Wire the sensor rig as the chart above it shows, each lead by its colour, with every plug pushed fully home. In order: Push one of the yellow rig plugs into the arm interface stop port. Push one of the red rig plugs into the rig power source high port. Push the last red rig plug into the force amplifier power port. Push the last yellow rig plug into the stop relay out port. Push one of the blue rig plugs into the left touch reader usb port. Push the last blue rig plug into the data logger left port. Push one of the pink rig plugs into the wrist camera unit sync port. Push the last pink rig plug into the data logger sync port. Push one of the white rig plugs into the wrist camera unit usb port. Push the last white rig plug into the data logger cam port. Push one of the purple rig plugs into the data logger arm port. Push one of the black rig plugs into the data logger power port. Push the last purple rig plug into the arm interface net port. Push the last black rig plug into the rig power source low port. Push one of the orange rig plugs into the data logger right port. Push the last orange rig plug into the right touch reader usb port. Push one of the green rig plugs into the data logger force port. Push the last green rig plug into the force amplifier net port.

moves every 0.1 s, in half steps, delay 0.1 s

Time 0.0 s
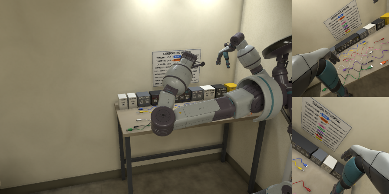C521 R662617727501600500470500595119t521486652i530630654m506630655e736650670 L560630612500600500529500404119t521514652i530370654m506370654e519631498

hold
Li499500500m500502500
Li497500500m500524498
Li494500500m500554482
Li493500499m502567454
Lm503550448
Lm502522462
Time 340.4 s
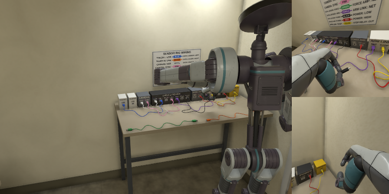C521 R716626692482585549565473571011t524536633i526581635m509554593e736683589 L631682689524596517585488449000t524454633i528435635m509444579e528616638

L577500582498464496500e611520548
L577504582500464494500e611520540
L577506582501464493500e610518534
L574506582501464493500e611514530
L576508581501464493500e617512527
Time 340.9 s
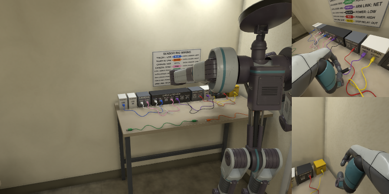C521 R716626693482585549565473571011t524536633i526581635m509554593e736683590 L651682710523595521596481479000t524454633i529435636m509444579e557621651

L574506582502462491500e621506519
L576512581502464491500e624502515
L571520577504466493500e625500508
L560532565502470494500e616502503
L550534556504476495500
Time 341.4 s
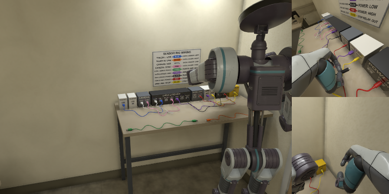C521 R716626693482585549565473571011t524536633i526581635m509554593e736683589 L669686731521594527596475511000t524454634i529435636m509444579e589623655

L536532544505482497500
L525528532505488497500e558494497
L511516518504494498500e528490501
hold
Li500507496
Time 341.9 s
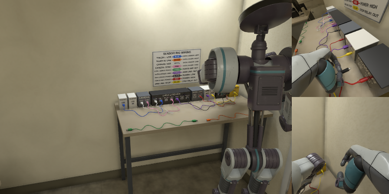C521 R716626693482585549565473571011t524536633i526581635m509554593e736683589 L677693740520593531594473522000t524454634i529435636m509444579e609621655

Lt501495498i500504498
Li500504498
Lt501496498m500501501
hold
hold
hold
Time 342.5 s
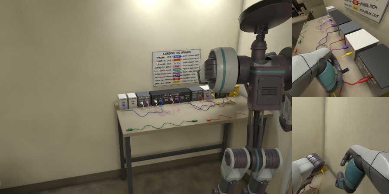C521 R716626693482585549565473571011t524536633i526581635m509554593e736683589 L677693740520593531594472522000t524454634i528435636m509445580e608621655

hold
L497514513496500499500e514490502
L493528526493500499500e530482502
L490536536491498498500t501495498m500500501e545484497
L488532535491498498500t501494497i501505497
L491520529m500499499
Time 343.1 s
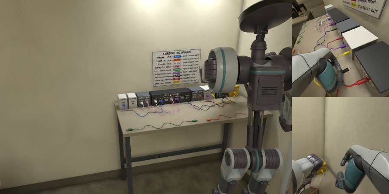C521 R716626692482585549565473571011t524536633i526581635m509554593e736683590 L676698744521594527593472523000t524454634i528435636m509445580e614619655

L493510520t501493496i501506496
L497504510t501492496i501507496
Lt501493497
Lt501495498i501504498
Lt501496498
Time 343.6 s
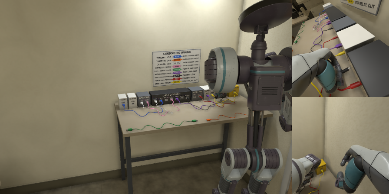C521 R716626692482585549565473571011t524536633i526581635m509554593e736683590 L674701748521594525593472524000t524454634i528435636m509444579e622618653

Li500504498m500501501
L500498503
L500496506
L502496507
L500500506
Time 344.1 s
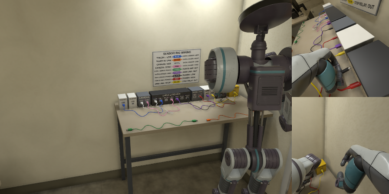C521 R716626692482585549565473571011t524536633i526581635m509554593e736683590 L674701749521594526593472524000t524454634i528435636m509445580e622618653

L499502504
L498500506
R500500500
Lt501495498m500500501
Lt501494497i501505497m500499500
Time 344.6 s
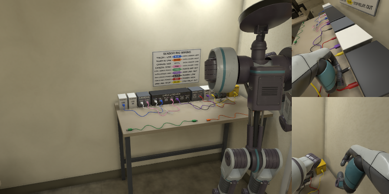C521 R716626692482585549565473571011t524536633i526581635m509554593e736683589 L674700750521594526593472524000t524454634i528435636m509445580e624617653

Li501506497
L497500503t501492496i501507496m500499499
L497496503m500500499
L497492503t502491496i502508495
L497492503
L496492505502500501500
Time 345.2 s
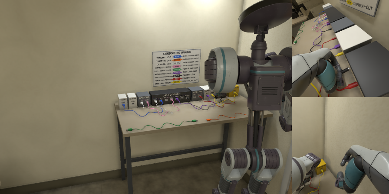C521 R716626692482585549565473571011t524536633i526581635m509554593e736683589 L674700750521594526593472524000t524454634i528435636m509444579e624617653

L498490506
L496488507503500500500
L496492507506500500500
L495496512507500501500
L494498513
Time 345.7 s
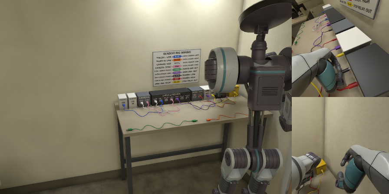C521 R716626692482585549565473571011t524536633i526581635m509554593e736683589 L674698750521594527593472524000t524453634i528434636m509444579e622617654

L494498516
L494500516502500501500
L494498516
hold
hold
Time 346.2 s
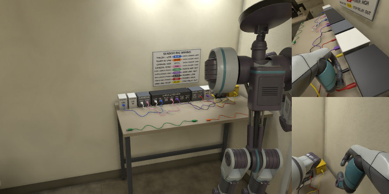C521 R716626692482585549565473571011t524536633i526581635m509554593e736683589 L674698752520594529593473523000t524453634i528433637m509444579e623617653

hold
hold
R494520492497492500500 L494498510
R487540481493484499500 L493498508t501496497i501505496m500501503
R484558470490476499500 L495500506t500502499i499497498m500500507
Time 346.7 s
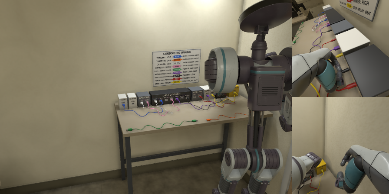C521 R715626691481585548564473572011t524536633i526581635m509554593e736684588 L674698752520593529593472523000t524452634i528433637m509444579e623617653

R480564465487472500500 L496498505t500506500i499492499m500501513
R478570458484470500500 L496498502t500507500i498491499
R477572456486468498500 Li499492500m500501505
R477574454486468498500 Li499497500m500500502
R477572454486468498500
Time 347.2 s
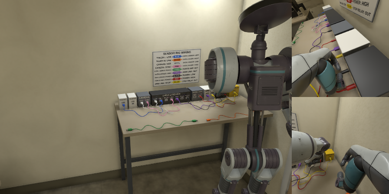C521 R710643681473590533543481588011t524536633i526581635m509554593e741688572 L673698752520593530593472523003t524459633i527424635m509446592e621617654

R477572454487468497500 L502492501i500501500
R477574454487466497500 L500488500i500501500
R477574454487466494500 L498474496
R477570456487468494500 L494462489
R477566459488470495500 L483456467500504500500e418492519
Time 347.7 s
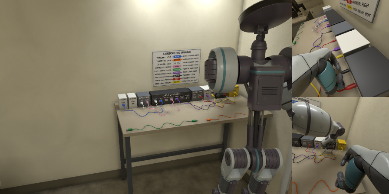C521 R704663668470594513515491598011t524536633i526581635m509554593e747689555 L673695751520593530593473523004t524460633i526424635m509446592e619616654

R480560462491474495500 L467462443499510504500e387498518
R482552466491476495500 L446470427498514506500e368504513
R484542473494480495500 L429478426498516506500e367506504
R490524484495488496500 L408482442498518509500e368500497
L396488458497520510500e375492492
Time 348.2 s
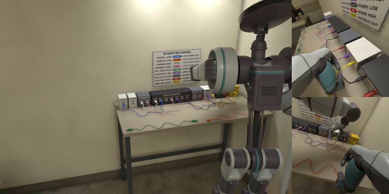C521 R699677659474596499492499600011t524536633i526581635m509554593e752688544 L663686737519594529596476515004t524460633i526424635m509446592e591616658

L389490470497520510500e380488489
L387492474497520510500e384484485
L387490474497520510500e386480479
L387490474499520510500e389478473
L387490474499520510500e391476467
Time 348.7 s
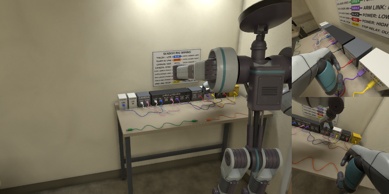C521 R698679658474597498490500600011t524536633i526581635m509554593e753688544 L635683728515596525599485497004t524460633i526424635m509446592e560613654

L387490474499520510500e394476464
L387490474501520511500e396474458
L390490474502520510500e399474452
L393488477501518508500e406472450
L399488482501516508500e414474450
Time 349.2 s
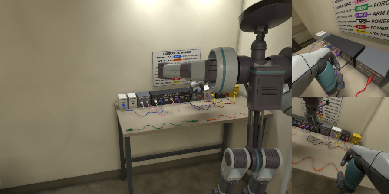C521 R698679658474597498490500600011t524536633i526581635m509554593e753688544 L606681722511596524598494479004t524460633i526424635m509446592e532607644

L413492488502514507500e429478454
L429490494503512505500
L459496496500508503500
L483498498
hold
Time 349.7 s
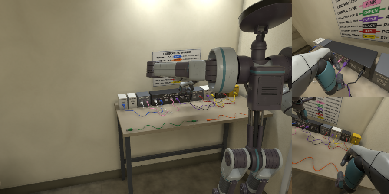C521 R698679658474597498490500600011t524536633i526581635m509554593e753688544 L586679718509597525595500467004t524460633i526424635m509446592e515602633

L502500501
hold
B499503503
B497509510
B494516518
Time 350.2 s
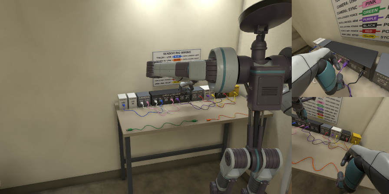C521 R698679658474597497490500599011t524536633i526581635m509554593e753688544 L585679718509597524595500467004t524460633i526424635m509446592e515602633

B491523524
B488528530
B487532534
B486534537
B485535538
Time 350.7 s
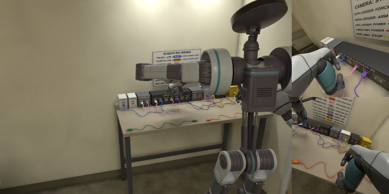C521 R675679658475597495481500598011t524536633i526581635m509554593e740688550 L557679708507597525597500476004t524460633i526424635m509446592e495602616

B485535538
B487533536
B488529532
B490524527
B492519521
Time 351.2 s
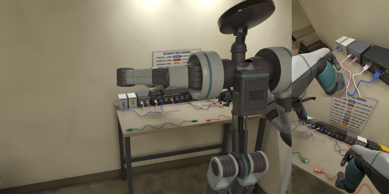C521 R641678653476597492468500595011t524536633i526581635m509554593e720688555 L518679688504597526599499489004t524460633i526424635m509446592e468602588

B496512513
hold
hold
hold
hold
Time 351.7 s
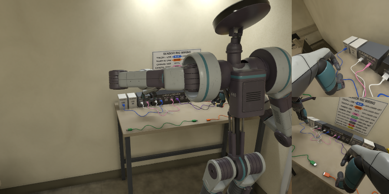C521 R631679651476597491465500594011t524536633i526581635m509554593e713688556 L506679680503597526600499493004t524460633i526424635m509446592e461602579

hold
hold
hold
hold
hold
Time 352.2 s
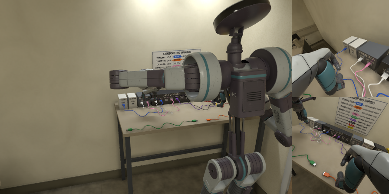C521 R631679651476597491465500593011t524536633i526581635m509554593e714688556 L507679680502597526600499493004t524460633i526424635m509446592e461602579

hold
hold
R498526499
R496554499
R496572499
